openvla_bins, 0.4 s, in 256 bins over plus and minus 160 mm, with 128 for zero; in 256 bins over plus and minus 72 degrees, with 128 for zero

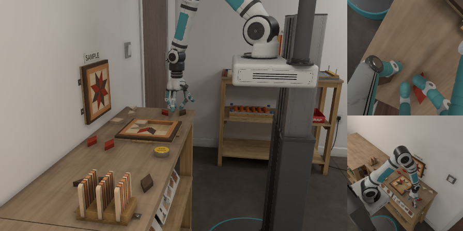R 17 -46 1526, 1 96 29, -87 -13 47, 26, tips 0 -21 146, 112 -36 130, 12 17 146, -13 17 146, -110 -36 132. Base. Camera 465, 0 -95 -30

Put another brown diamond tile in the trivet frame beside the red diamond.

139 124 143 128 123 127 73 128 121 128 128 128 128 132 133 128 124 133 128 127 129 127 128 128 128
